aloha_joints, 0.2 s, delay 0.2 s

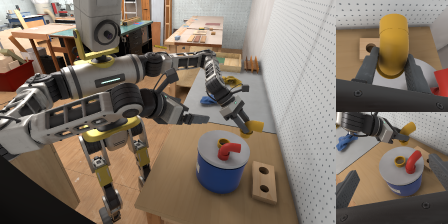R joints 94 23 -77 90 -57 48 -32, 449 116 436, -3 89 -46, 100 3 0, 110. L joints 71 82 -75 124 -140 68 72, 485 392 271, 71 26 -66, 34 -94 0, 39. Torso joints 460. Base. Camera 789 -189 732, -69 46 -56, 56 83 -1
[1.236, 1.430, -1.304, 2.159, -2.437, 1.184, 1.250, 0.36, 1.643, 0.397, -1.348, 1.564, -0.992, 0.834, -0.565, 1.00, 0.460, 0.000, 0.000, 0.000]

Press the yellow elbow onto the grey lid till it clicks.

[1.269, 1.203, -1.365, 2.325, -2.545, 1.623, 1.600, 0.27, 1.643, 0.396, -1.349, 1.565, -0.994, 0.832, -0.564, 1.00, 0.461, 0.000, 0.000, 0.000]
